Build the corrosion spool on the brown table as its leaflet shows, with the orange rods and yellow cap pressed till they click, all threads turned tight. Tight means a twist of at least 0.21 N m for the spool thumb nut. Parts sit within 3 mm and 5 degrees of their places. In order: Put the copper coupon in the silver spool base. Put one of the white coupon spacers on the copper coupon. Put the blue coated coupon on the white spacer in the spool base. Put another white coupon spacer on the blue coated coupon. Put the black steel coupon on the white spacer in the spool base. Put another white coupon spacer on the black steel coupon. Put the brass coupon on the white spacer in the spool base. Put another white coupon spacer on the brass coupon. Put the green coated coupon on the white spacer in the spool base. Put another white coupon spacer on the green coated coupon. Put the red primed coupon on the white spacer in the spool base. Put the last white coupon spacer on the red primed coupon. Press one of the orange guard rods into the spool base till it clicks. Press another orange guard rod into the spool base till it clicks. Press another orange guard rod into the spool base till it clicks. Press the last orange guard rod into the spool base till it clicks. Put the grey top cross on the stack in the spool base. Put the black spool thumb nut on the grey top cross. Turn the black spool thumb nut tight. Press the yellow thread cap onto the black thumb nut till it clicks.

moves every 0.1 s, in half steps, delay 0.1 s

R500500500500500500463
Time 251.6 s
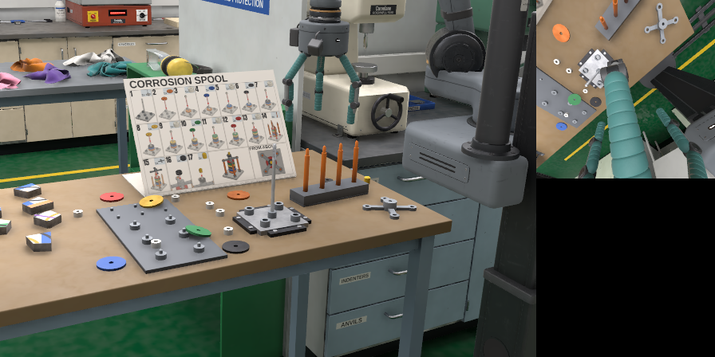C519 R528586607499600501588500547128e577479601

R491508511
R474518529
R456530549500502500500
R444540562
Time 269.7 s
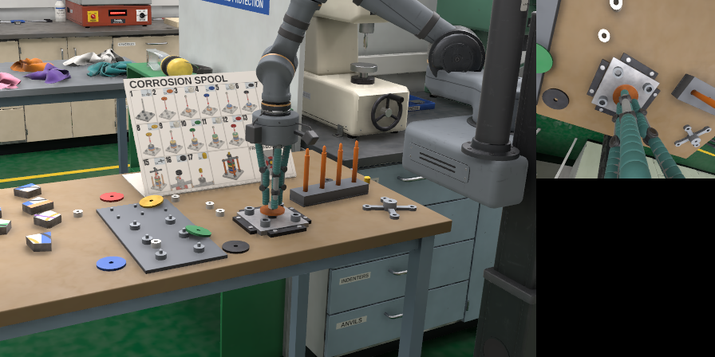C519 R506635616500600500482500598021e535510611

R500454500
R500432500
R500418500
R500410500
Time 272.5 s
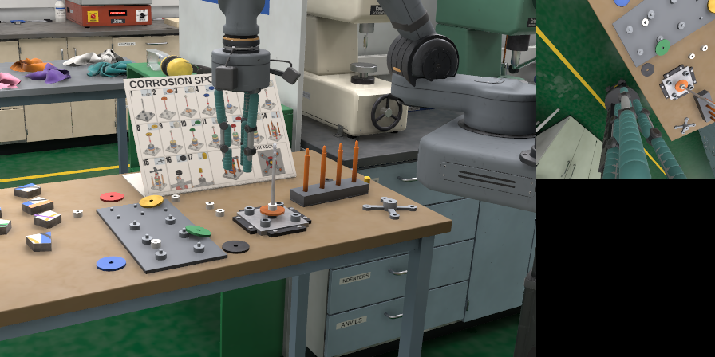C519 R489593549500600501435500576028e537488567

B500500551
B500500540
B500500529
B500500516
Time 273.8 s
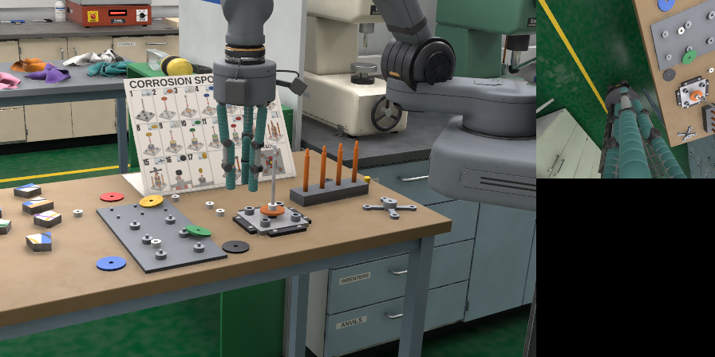C519 R491595528500600500423500564028e535489551

R500552500e496546498
R500550500e496544498
R500542500e500542500
R500530500e505538504
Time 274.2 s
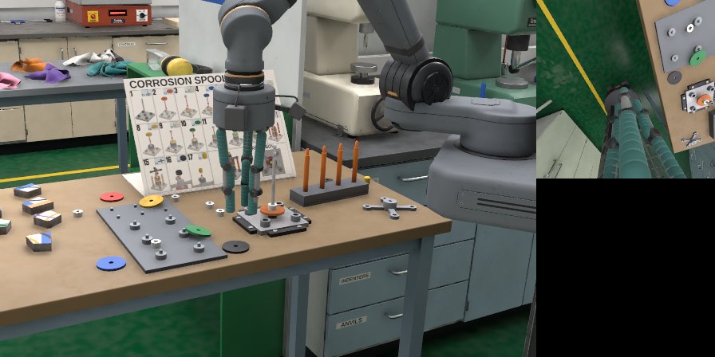C519 R491605528500600500423500564028e535499551

R500514500e507524503
hold
hold
hold
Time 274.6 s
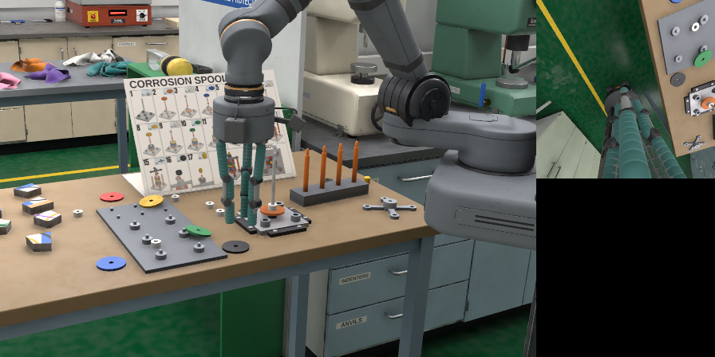C519 R491609528500600500423500564028e536504551

hold
R475514510500506503540
R451526520499512506540
R426538531499516508540
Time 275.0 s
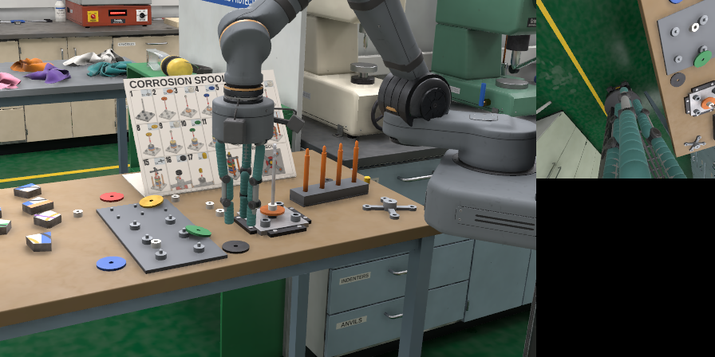C519 R488611529498600500425499566031e532506552

R412546536498518511540
R406548537498520514540
R405548539498522514500
R403548540498522514500
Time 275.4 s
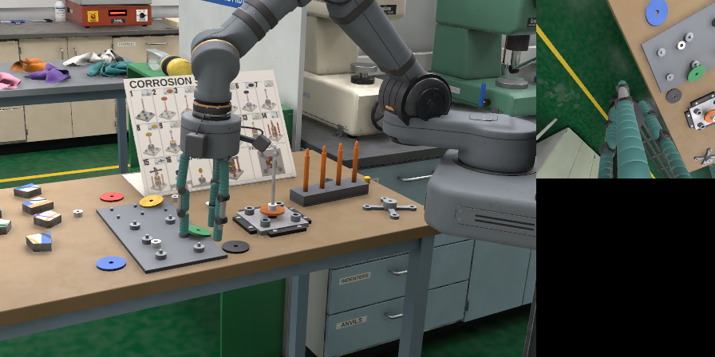C519 R470620537491600500435495576065e520515554

R403548540498520514500
R405546539499518513500
R403544540498514511500
R402542538498512511500
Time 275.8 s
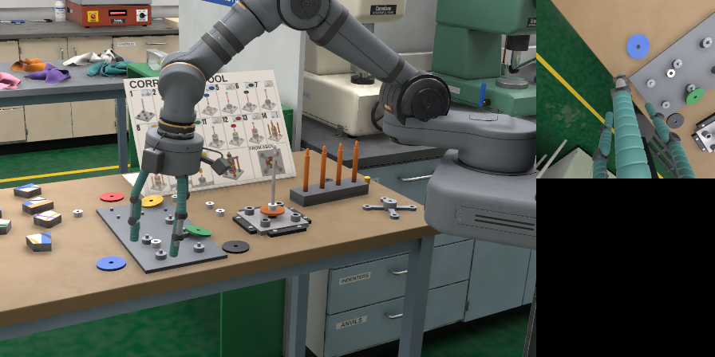C519 R450630546484599500447491585082e508528557

R402540538499510508500
R408536536
R419532531501502504500
R439522521
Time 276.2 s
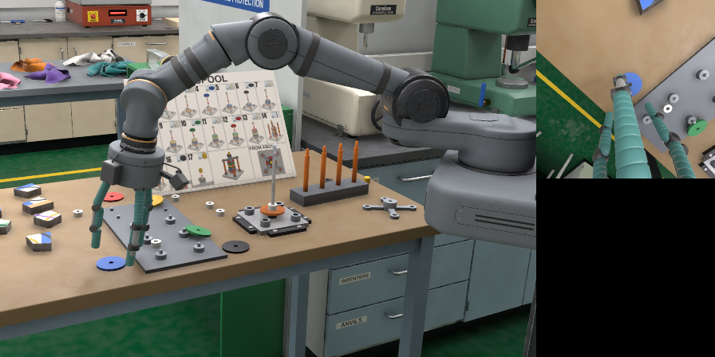C519 R430639554481598500453491588082e498549559

R462512512501500504500
R481504504
hold
hold
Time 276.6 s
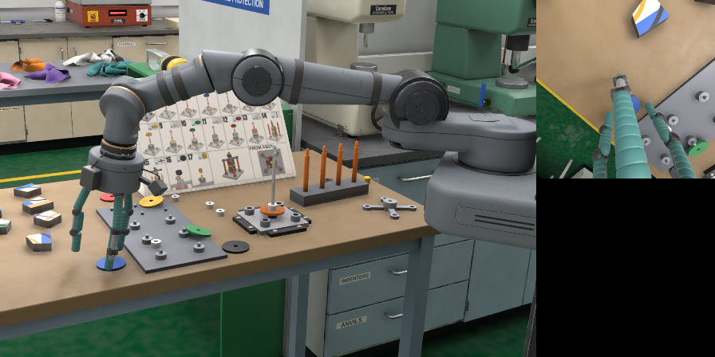C519 R424641557480598501453490588082e496557559

R497500500
hold
hold
hold
